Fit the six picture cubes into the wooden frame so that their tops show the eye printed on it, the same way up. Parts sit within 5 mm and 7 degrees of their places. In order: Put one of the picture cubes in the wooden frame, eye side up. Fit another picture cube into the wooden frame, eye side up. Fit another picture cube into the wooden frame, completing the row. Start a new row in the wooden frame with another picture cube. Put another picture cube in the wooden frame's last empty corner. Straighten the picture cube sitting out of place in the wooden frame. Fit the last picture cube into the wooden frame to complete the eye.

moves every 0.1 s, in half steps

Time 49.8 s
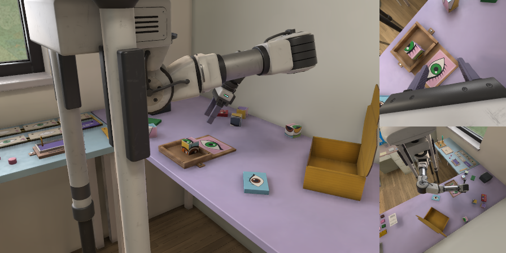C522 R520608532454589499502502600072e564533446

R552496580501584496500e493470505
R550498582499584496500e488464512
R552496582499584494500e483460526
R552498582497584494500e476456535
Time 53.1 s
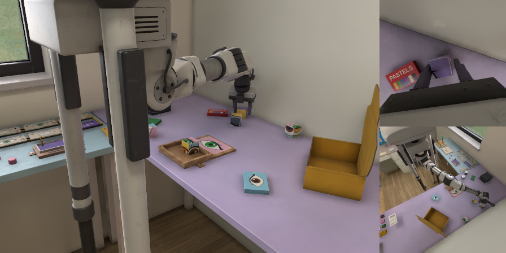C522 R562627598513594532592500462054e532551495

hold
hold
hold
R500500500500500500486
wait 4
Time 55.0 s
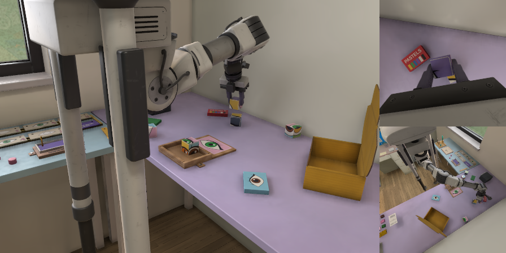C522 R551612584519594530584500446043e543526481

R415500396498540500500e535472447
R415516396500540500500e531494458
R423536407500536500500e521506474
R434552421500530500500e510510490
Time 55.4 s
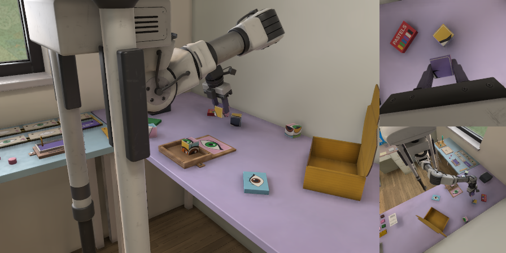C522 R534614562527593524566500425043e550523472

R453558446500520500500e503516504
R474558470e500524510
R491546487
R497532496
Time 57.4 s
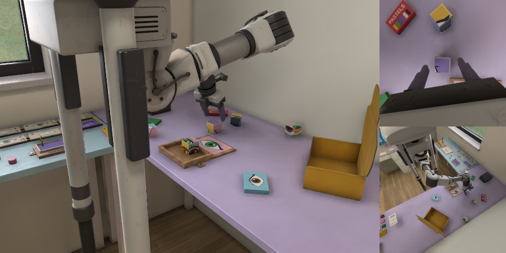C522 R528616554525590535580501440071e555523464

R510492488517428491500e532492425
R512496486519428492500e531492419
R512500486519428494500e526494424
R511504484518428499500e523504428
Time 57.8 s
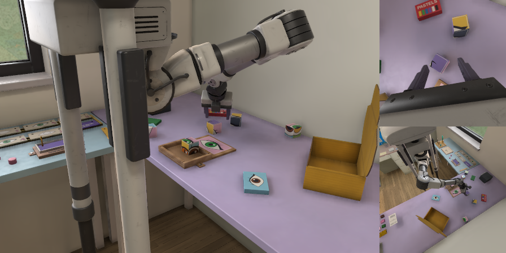C522 R530615551506583555599500488071e561522448

R511504484518432501500e517500438
R510502488517444503500e505492464
R507500495513458502500e507508474
R507502497510466500500e523560459
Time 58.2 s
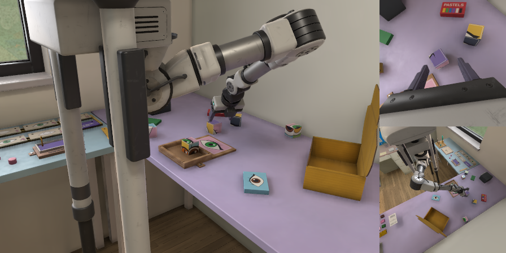C522 R532616548481577561596501528071e563522439

R505506493509464502500e532612441
R507510493509462504500e526642442
R503510495509462504500
R500512498509472502500
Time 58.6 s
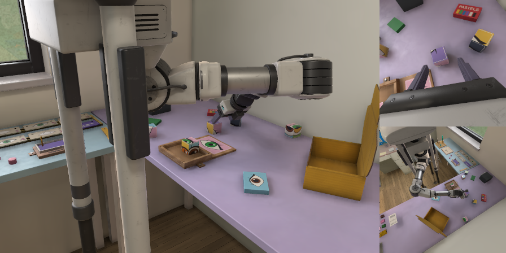C522 R533617547463572559585501552071e568547428

R496512503504482501500
R496508503
hold
R500500500
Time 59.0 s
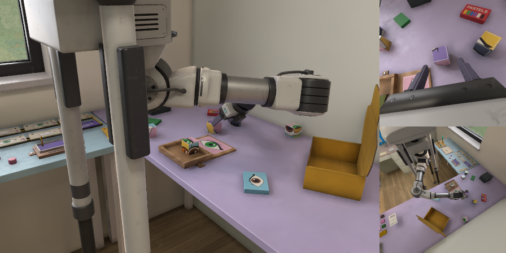C522 R532619548458571557581501559071e568554428

hold
hold
R500502500
R494504503
R489510508
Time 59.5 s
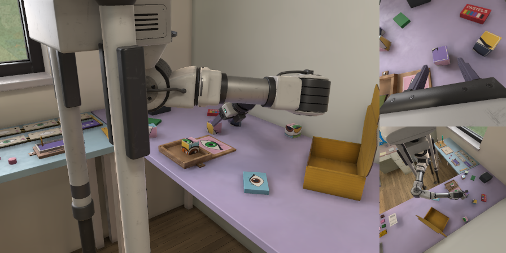C522 R532619548458571557581501559071e568554428

R485520517502500500500
R482530522
R483530519
R489524516500500500483e498506521
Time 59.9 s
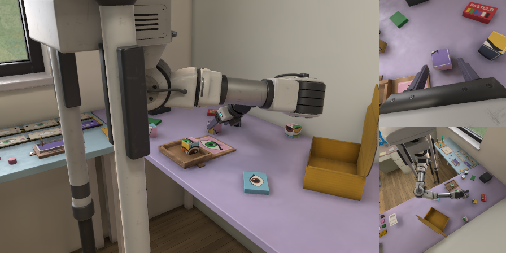C522 R528624552458570557581500559071e567557433

R492516512
R495510507
R496504503
R498502500
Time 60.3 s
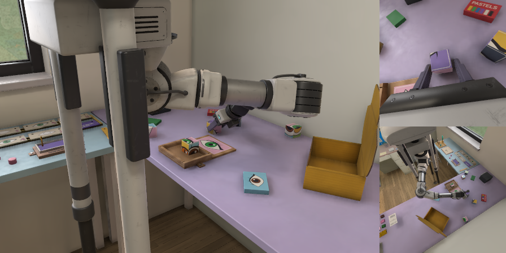C522 R527627553458570557581500559054e567558435

hold
hold
hold
hold
R500500500500500500486
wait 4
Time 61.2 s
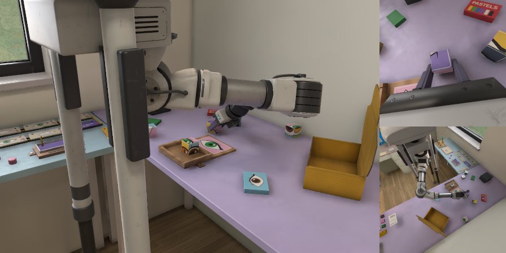C522 R527627553458570557581500559043e567558435

hold
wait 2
R500488500
R500474498498500498500
R492456489493500493500
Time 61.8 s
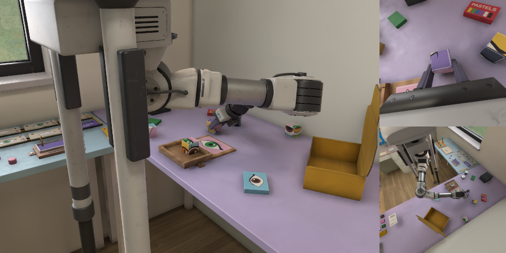C522 R527624553458571557581500559043e567556435

R482446481484500489500
R474446470472500481500e490372534
R469452463462498473500e474354556
R464460458453498466500e459364571
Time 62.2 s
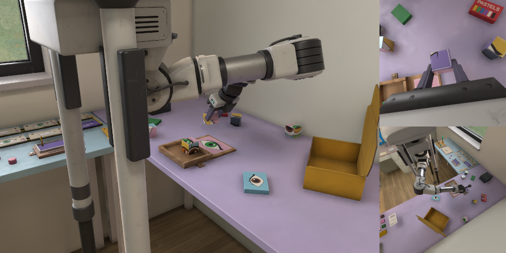C522 R523614547469585542581500559043e565532442

R461468455448500463500e457410573
R458474451446500461500e462460577
R458480449446500461500e465492582
R458486449446500461500e458504591
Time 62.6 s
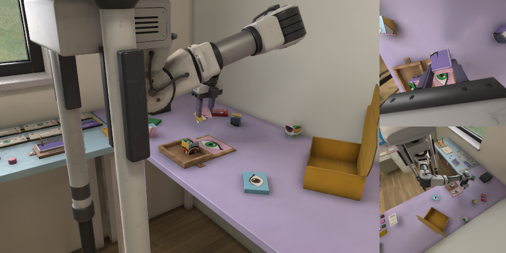C522 R515608537495600507581500559043e557520457

R455490447446500461500e449506597
R455494447446500461500e434498602
R455498447446498461500e424498602
R456500449448500463500e422506594
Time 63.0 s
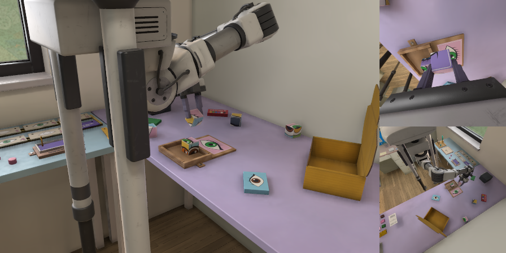C522 R506606526523593470580499560043e544519478

R458502449453500468500e428516581
R460506451463500475500e437512563
R463512454472500481500e451508544
R474516468484500489500e469510528
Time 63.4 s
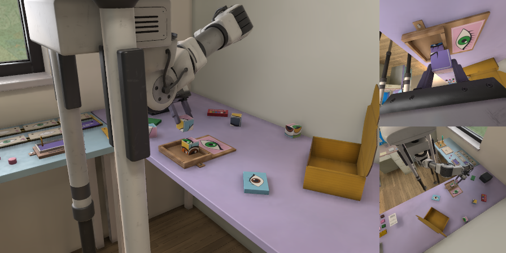C522 R497607516540574447580500560043e531521491

R486520482e488512512
hold
hold
R498500500
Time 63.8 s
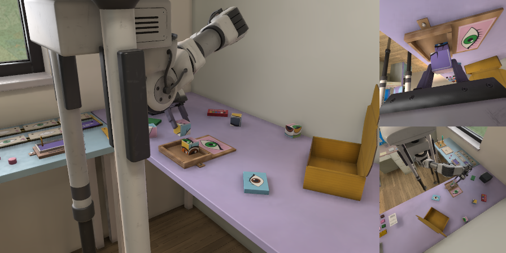C522 R496609514541572444580500560043e529523493

hold
hold
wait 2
R502508502
R503516504498500498500
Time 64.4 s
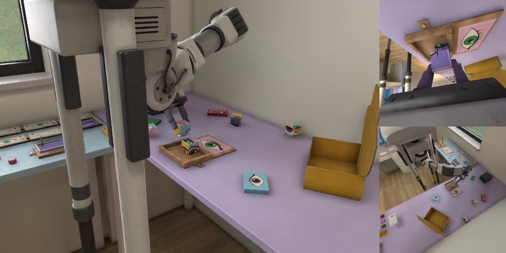C522 R496611514541572444580500560043e529523493

R500526502
R500534500
R502540500
R502540500e496520509
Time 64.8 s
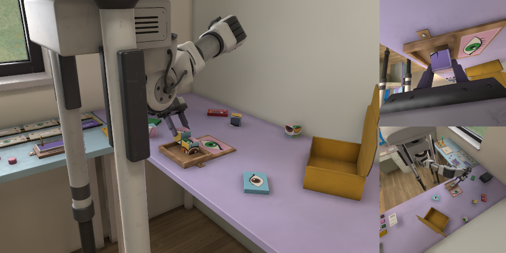C522 R496618514542571444580500560043e529529495

R502532500
R502526500
R500518502
R500510502
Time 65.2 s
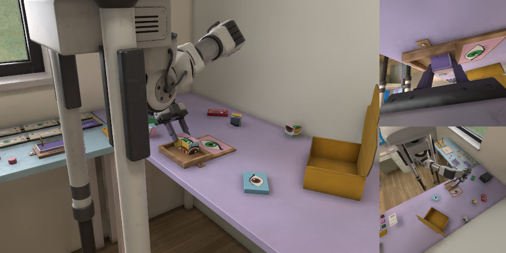C522 R496623515542571444580500560043e528532496

R500504500
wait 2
R500502500500500500513
R500500500
hold
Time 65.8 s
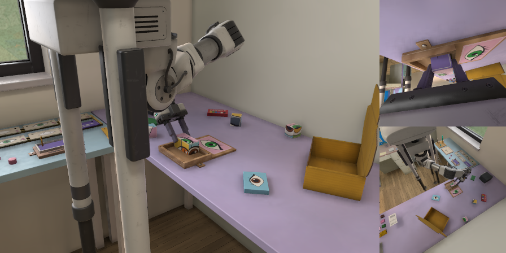C522 R496623515542571444580500560043e528532497

R500498500
R500486500
R500472500500500500515
R503458504
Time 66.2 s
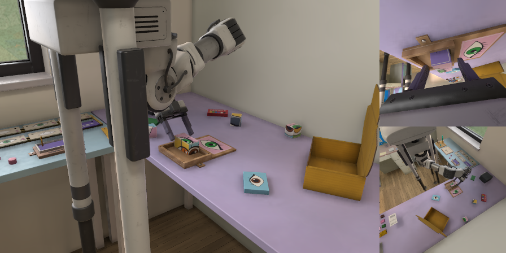C522 R496619515542571444580500560071e528531496

R510450512e502464489
R529452535500494500500e499468492
R546460560500488500500e495480497
R567474583500476500500e491494504
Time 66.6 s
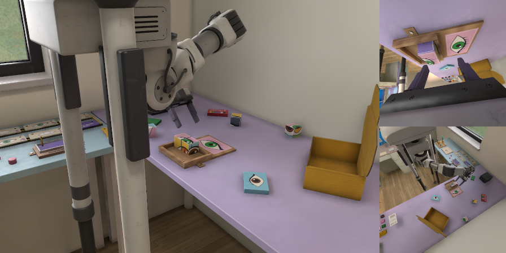C522 R503610524545572446576500564071e528525494

R580484601500466500500e484502511
R586492610500460498500e482508514
R589496613500456498500e481512516
R589500613502456498500e481514516
